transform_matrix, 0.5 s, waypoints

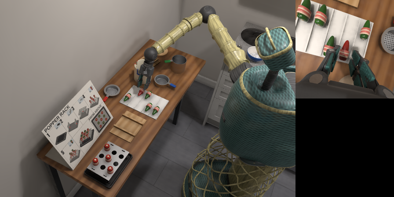R 644 -377 73, 17 28 -95, 87 -50 0, 38. Base. Camera 716 1006 1464, -5 -67 -74, -100 1 6
matrix: 0.471 0.866 0.165 0.644 0.820 -0.499 0.279 -0.377 0.324 0.004 -0.946 0.073; gripper: 0.038
base: 0.000 0.000 0.000

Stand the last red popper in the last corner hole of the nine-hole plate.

matrix: 0.471 0.867 0.165 0.644 0.821 -0.499 0.279 -0.375 0.324 0.004 -0.946 0.040
